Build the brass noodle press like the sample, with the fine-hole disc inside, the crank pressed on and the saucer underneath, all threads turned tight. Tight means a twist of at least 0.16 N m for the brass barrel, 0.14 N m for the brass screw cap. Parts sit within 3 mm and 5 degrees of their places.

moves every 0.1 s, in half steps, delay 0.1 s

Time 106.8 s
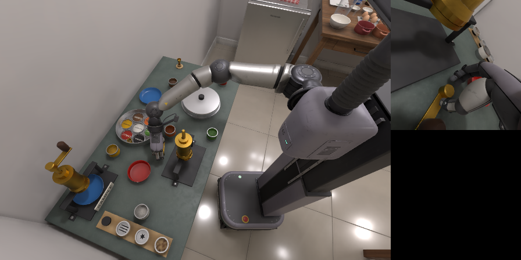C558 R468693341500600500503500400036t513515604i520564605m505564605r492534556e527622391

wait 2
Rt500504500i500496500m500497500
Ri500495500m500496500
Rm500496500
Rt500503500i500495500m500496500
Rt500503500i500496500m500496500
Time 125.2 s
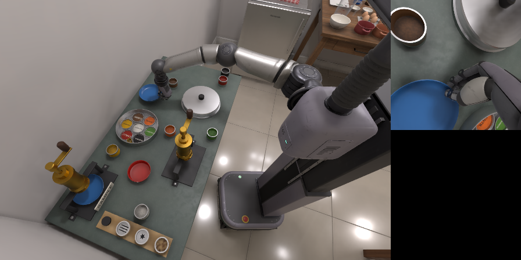C558 R460685419444580520575560473000t513533604i520544605m506545605r492535548e537611412

R586444413500494500500i499494498r500501499
R599448403500494500500
R607454397500492500500
R612460397499490497500
R613464399499490497500
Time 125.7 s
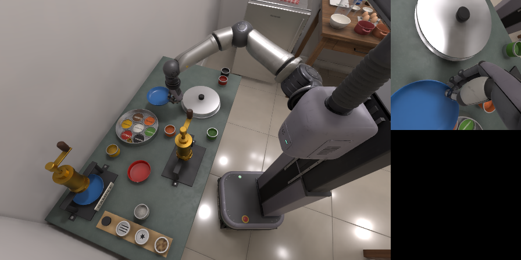C558 R479674400442580518576560477000t513533604i521544605m506545605r492536547e549599423

R615468400499490497500
R617472401500490500500
R617474401500490500500
R617478401500490500500
R615482400501490498500
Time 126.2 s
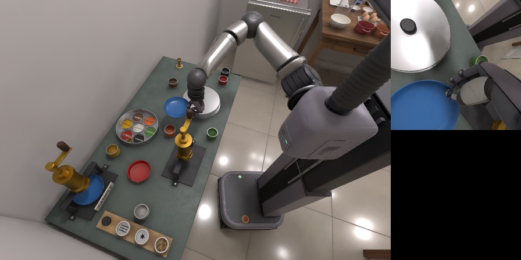C558 R503667379441580514578560482000t513533604i521544605m506545605r492536547e555594426

R614486396499490497500
R609490392499490497500
R604498388500490500500
R595506380500490500500
R582514373500490500500
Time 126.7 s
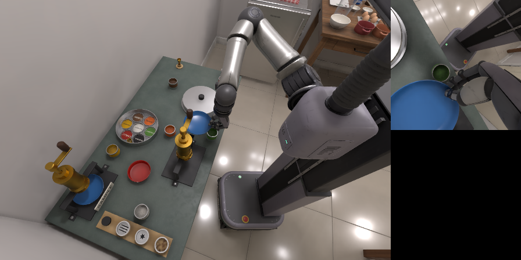C558 R526665356440580510579560488000t513533604i521544605m506545605r492536547e546586415

R563528366499490497500e412492360
R541544364499490497500e416514349
R518560374e428534355
R496570396498494499500e446546381
R484568430
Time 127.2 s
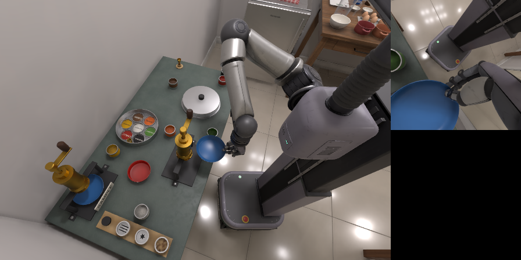C558 R535673329440580507580560493000t513533604i521544605m506545605r492536547e530588385

R483558461
R489538483
R496518494t502514495i498495498m498492496r500501500
hold
hold
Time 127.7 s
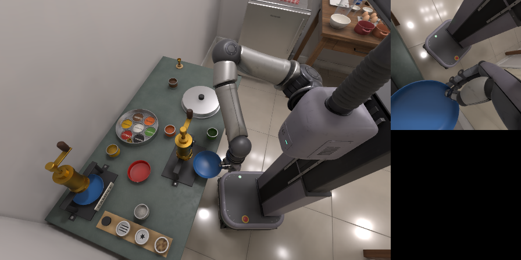C558 R533683323440580505580560494000t513533604i520544605m505545605r492536547e527594379

R501500498m500494497
hold
hold
hold
hold
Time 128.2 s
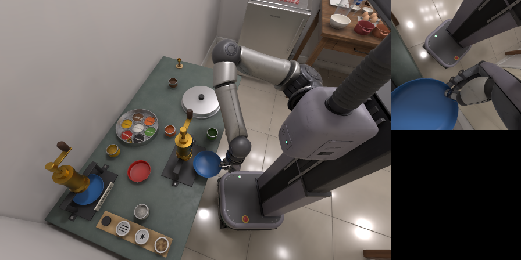C558 R533683322440580505580560494000t513533604i520545605m505544605r492536547e527594379

R500500500
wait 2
R489502502
R477508504502500501500
R458516510503500499500
R441520514504500500500
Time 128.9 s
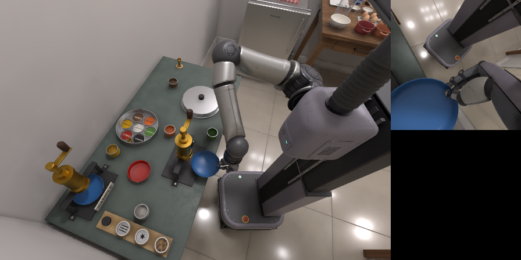C558 R529685323441580505580560494000t513533604i520545605m505544605r492536547e527595380

R431520519
R425518523503500499500
R427514524
R431512525
R444510519
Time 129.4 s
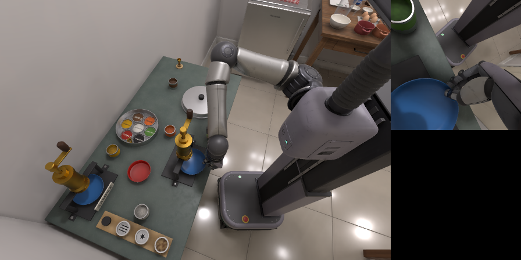C558 R514689328442581507581559495000t513533604i520545605m505544605r492536547e527599384

R461510513
R479506505t500514495
hold
hold
hold
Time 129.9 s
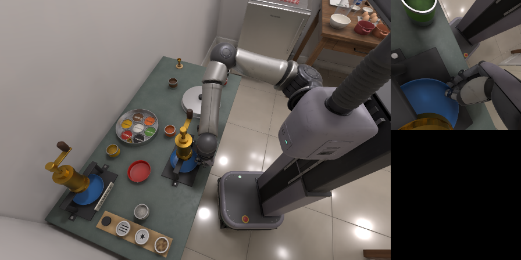C558 R508690330442581507581559495000t513533604i520545605m505544605r492536547e526600385

R503500499
R504504500
R504506500499500502500
R504506500
hold
hold
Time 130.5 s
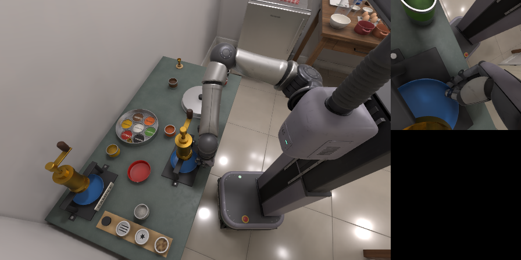C558 R509691330441580506580559495000t513533604i520545605m505544605r492536547e526601385

hold
Rt501511496i499496498m500495498
Rt500504499i500499500m500498500
Rt500499500i500501500m500501500
Rt500498500i500502500m500502500
Rt500497500i500503500m500504500
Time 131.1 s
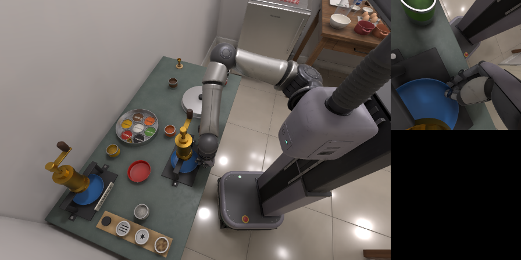C558 R509691330441580506580559495002t513531605i520546606m505545605r492536547e526601385

Rt500496500i500505500m500505500
Rt500495500i500505500m500505500r500498503
Rt500497500m500504500r500499504
Rr500499504
Rr500499505
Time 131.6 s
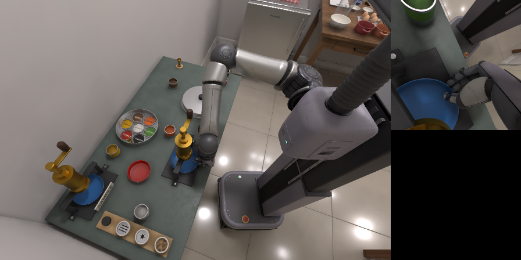C558 R509691330441580506580559495012t512526605i520551605m505551605r492535550e526601385

Rr500499504
Rr500499504
hold
hold
R505490498t500492500i500508500m500508500
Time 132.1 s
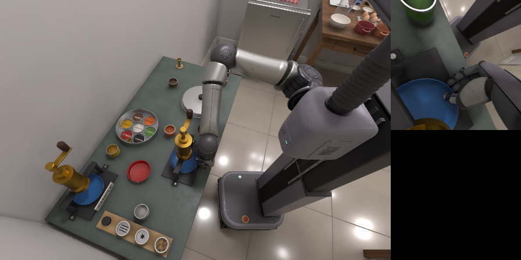C558 R509691330441580506580559495013t513526605i520552605m505552605r492534556e526601385

R513476499t500484500i500516500m500517500
R524456498t500478500i500523500m500523500
R536438496m500517500
R544422495
R551414496
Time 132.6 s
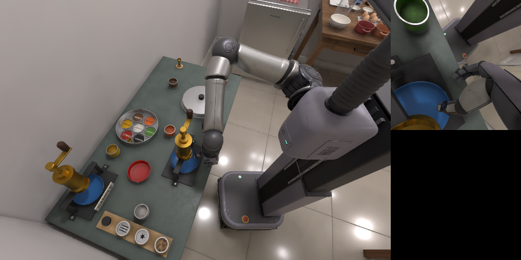C558 R514682330441580506580560495057t512505605i520575605m505575605r492534556e528594388

R553414496
R553420496
R542436497
R529454496
R516476497
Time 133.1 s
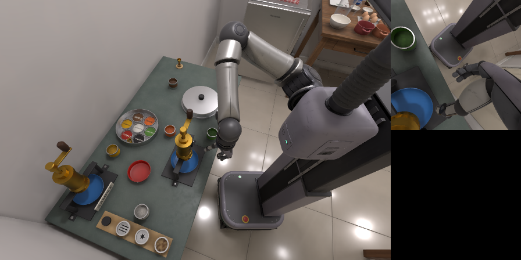C558 R523666329441580506580560495060t512503605i520576605m505575605r492534556e533585391

R507490498
hold
hold
hold
hold
